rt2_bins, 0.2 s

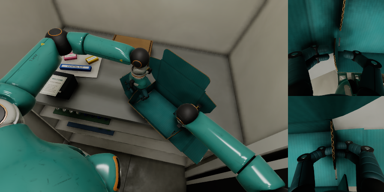R 533 -102 15, 40 -3 -92, -9 -100 -1, 0, tips 0 -10 128, 12 5 127, -12 5 132. L 471 153 58, -1 1 -100, -7 -100 -1, 30, tips 0 24 130, 12 -23 131, -12 -23 130. Base. Camera 156 -113 667, 45 32 -83, 66 -75 7

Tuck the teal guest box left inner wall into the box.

0 128 128 128 128 128 128 255 128 128 128 128 128 128 128 128 128 128 128 128 128 128 128 213 128 128 128 128 129 128 128 129 128 128 128 128
